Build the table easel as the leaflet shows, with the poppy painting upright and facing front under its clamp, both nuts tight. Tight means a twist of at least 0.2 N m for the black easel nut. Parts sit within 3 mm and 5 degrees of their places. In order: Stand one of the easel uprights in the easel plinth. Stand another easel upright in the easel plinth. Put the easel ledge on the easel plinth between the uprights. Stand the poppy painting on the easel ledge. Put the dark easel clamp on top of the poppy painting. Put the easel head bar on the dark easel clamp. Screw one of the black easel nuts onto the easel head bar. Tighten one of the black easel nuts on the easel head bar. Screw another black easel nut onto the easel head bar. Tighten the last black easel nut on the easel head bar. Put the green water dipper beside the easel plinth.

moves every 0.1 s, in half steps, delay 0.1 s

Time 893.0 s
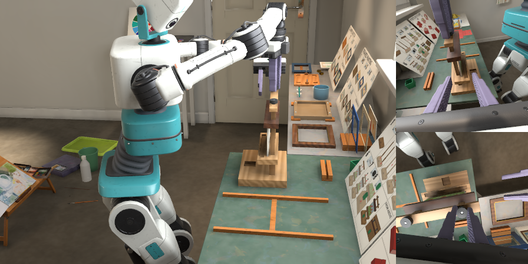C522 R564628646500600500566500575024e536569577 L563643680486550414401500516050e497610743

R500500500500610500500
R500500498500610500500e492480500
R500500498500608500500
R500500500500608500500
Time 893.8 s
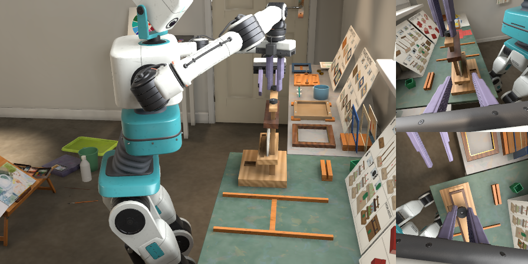C522 R564628646500600500571500429024e532563578 L563643680486550414401500516050e497610743

R500500500500610500500
R500500500500608500500
R500500500500608500500
R500500500500608500500
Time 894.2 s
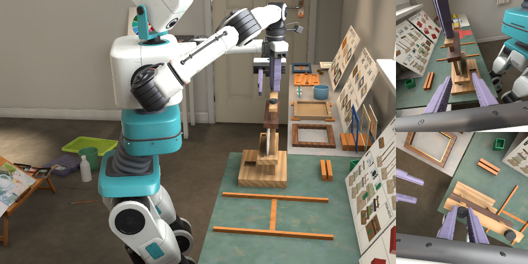C522 R564628646500600500496500400024e530559579 L563643680486550414401500516050e497610743

R500500500500608500500
R500500500500608500500
R500500500500608500500e482478513
R500500500500608500500
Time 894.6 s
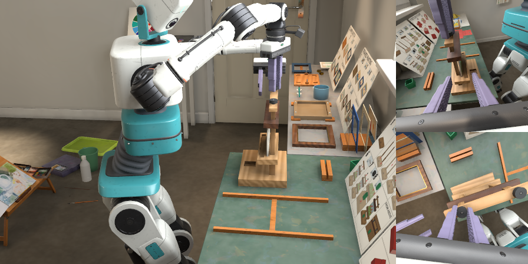C522 R564628646500600500424500435024e527555581 L563643680486550414401500516050e497610743

R500500500500610500500
R500500500500602500500
R500500500500562500500
R500500500500522500500
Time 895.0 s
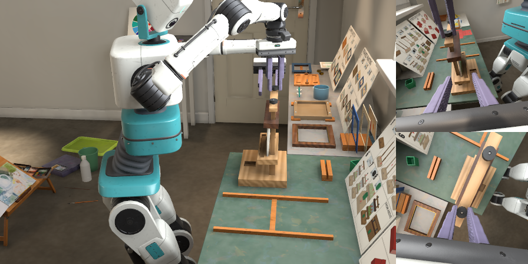C522 R564628646500600500400500505024e524552583 L563643680486550414401500516050e497610743

hold
hold
R500500500500500500511
hold
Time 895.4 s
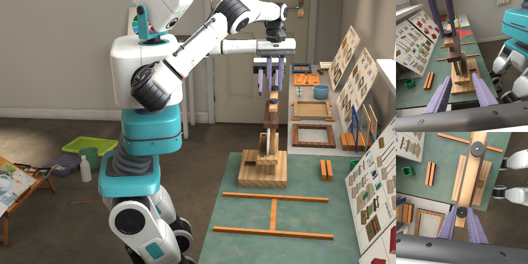C522 R564628646500600500400500509024e524552583 L563643680486550414401500516050e497610743

hold
hold
R500500500500492500500
R500500500500454500500
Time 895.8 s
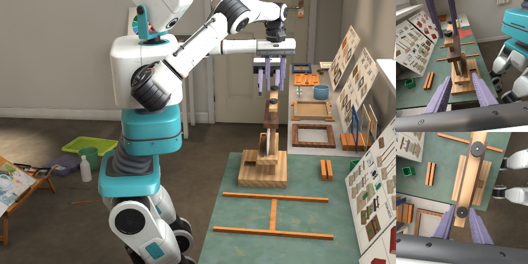C522 R564628646500600500400500507035e524552583 L563643680486550414401500516050e497610743

R500500500500414500500
R502500500500394498500
R500500500500392498500
R498500500500392500500
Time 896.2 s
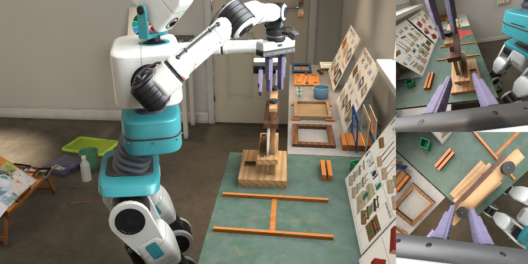C522 R564628646500600500421501439035e527555580 L563643680486550414401500516050e497610743

R500502500498392500500
R502500500500392500500e510514498
R500500500500392500500
R500500500500390500500
